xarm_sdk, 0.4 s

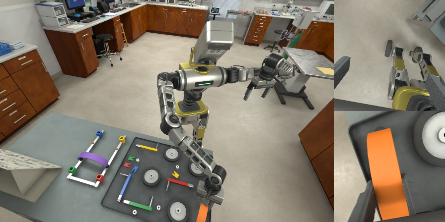R 627 -163 73, 22 -16 -96, -59 -81 0, 35. L 268 241 387, 0 0 -100, 0 -100 0, 110. Base. Camera 802 -430 883, -71 22 -67, 25 97 5
right.set_servo_cartesian([627.3, -163.2, 72.9, 179.9, -15.8, -36.1])
right.set_gripper_position(272)
left.set_servo_cartesian([267.7, 240.6, 387.4, 179.9, 0.0, 0.1])
left.set_gripper_position(850)
base.move(0.0, 0.0, 0.0)

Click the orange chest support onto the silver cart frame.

right.set_servo_cartesian([609.3, -181.6, 112.0, 180.2, -15.4, -39.2])
right.set_gripper_position(1)
